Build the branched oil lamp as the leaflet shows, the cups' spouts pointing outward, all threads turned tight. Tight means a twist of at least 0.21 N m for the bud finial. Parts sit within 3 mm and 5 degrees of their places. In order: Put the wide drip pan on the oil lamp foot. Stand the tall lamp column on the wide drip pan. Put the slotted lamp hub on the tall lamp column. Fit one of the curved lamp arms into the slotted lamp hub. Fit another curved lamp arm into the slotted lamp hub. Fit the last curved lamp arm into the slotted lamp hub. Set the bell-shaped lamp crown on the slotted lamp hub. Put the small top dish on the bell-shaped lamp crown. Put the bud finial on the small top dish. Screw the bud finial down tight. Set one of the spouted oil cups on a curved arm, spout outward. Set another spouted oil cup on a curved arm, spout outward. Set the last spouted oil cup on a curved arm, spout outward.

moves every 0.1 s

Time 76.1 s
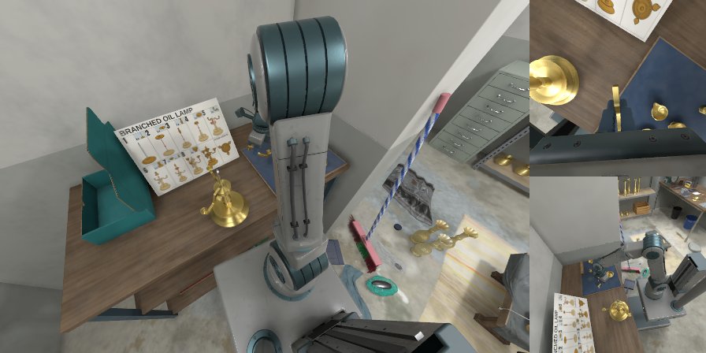C552 R489625377483598506532500595008e506520303 E475552

R474487440500481500500
R475489439499480499500
R475493441499480499500
R476495445499482500500
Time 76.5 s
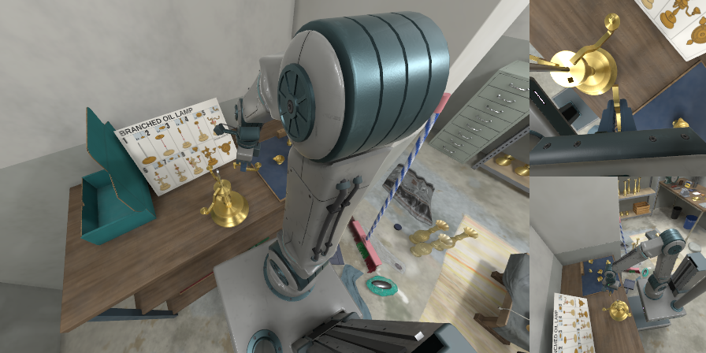C552 R478621352483598501504500600008e514516285 E475552

R482497457499486500500
R488499472500491500500
R494500487
R498500496499498500500
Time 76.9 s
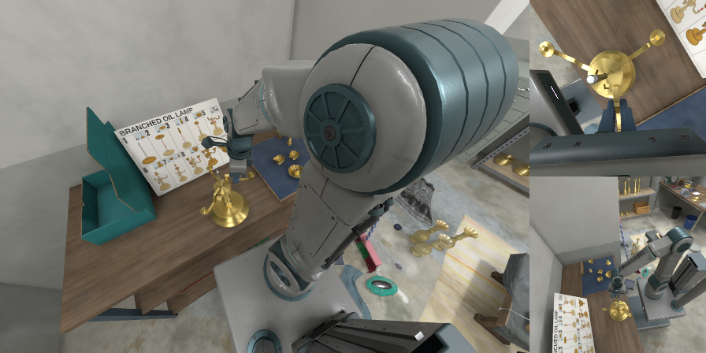C552 R473621342483598499493500600008e519516277 E475552

hold
R500500501500500500500
R500499500
hold
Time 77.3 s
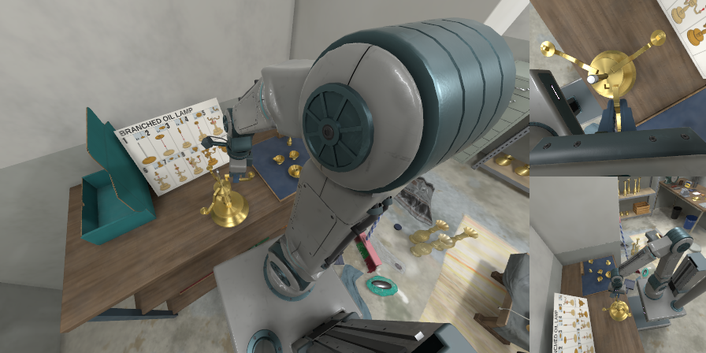C552 R473621342483598499492500600008e518516278 E475552

R500500499
R500502494
R501504489
R502505489
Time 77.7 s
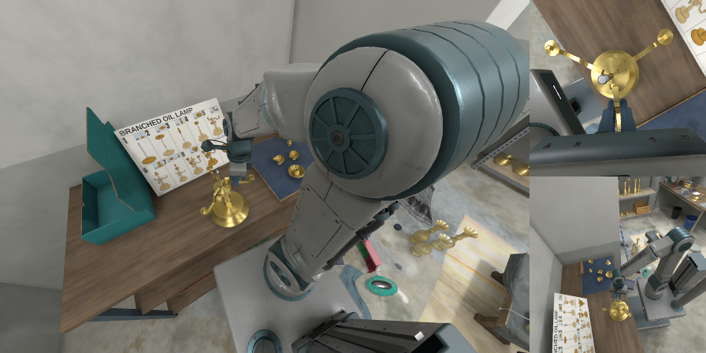C552 R473622339483598499492500600008e519516276 E475552

R501505494
R500504498
R500504499
R501504500
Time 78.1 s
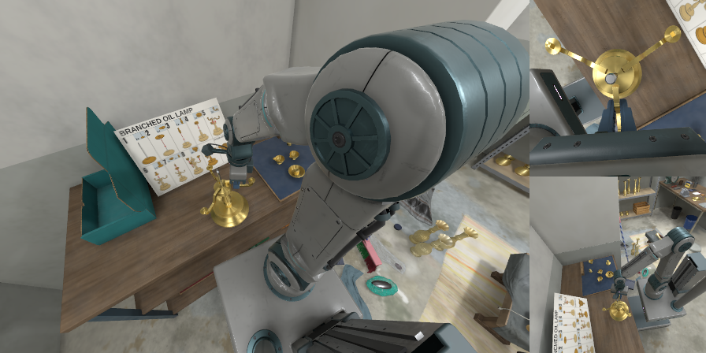C552 R473624338483598499492500600008e519516276 E475552

R501505500
R500505500
R500504500
R500502500
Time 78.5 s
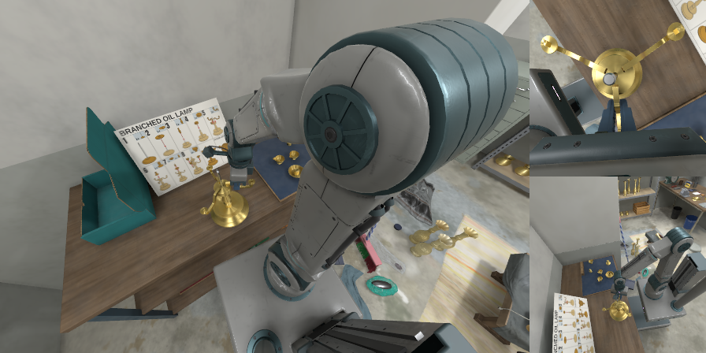C552 R473626338483598499492500600008e518516277 E475552

hold
hold
R500503500
R500506500
R500507500
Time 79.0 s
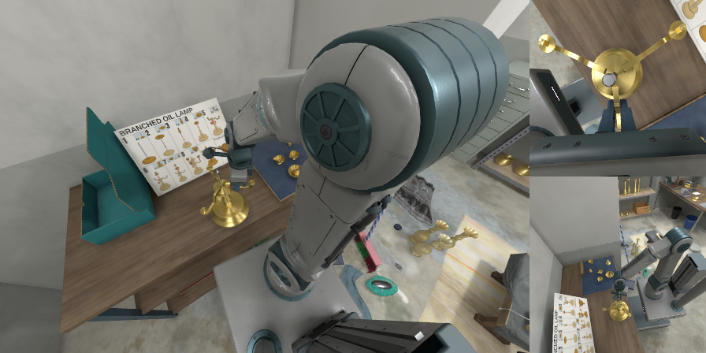C552 R473627338483598499492500600008e518516278 E475552

R501507500
hold
R500503500500500500500
hold
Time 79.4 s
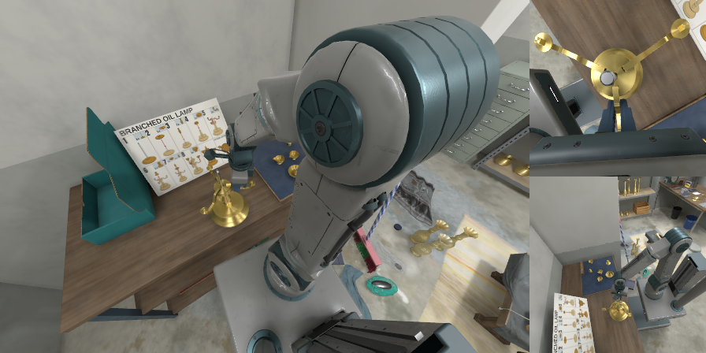C552 R473628338482598499492500600008e517516279 E475552

hold
R500500500500500500500
hold
hold
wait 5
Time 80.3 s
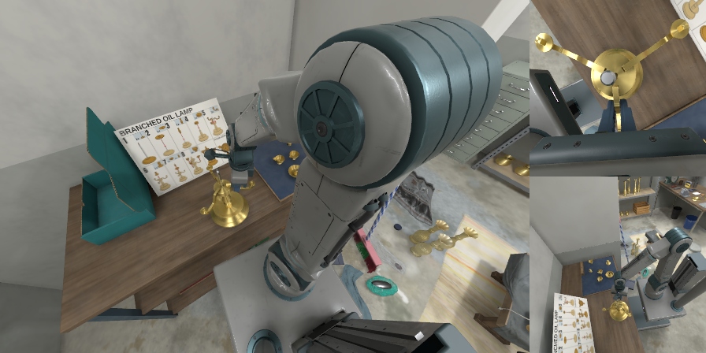C552 R473628338481598499492500600008e517516278 E475552

R500500500500500500518
hold
hold
R502495500500500499500
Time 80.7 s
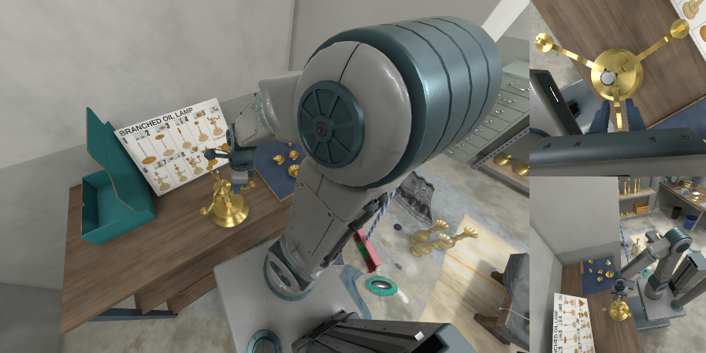C552 R473628338481598499492500600026e517516278 E475552

R504486500
R510471501500501500500
R519457501500503501503
R533461505500506502500
